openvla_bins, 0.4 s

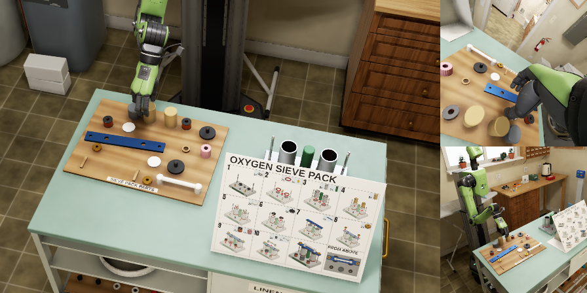R -220 -128 1855, -4 64 77, -33 72 -61, 51, tips 15 14 124, 24 80 125, 6 80 125, -10 40 67. Base. Camera 1500, 4 -63 -78

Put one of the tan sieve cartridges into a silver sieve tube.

122 113 165 128 130 131 134 128 128 128 128 128 128 128 128 128 128 128 128 128 128 128
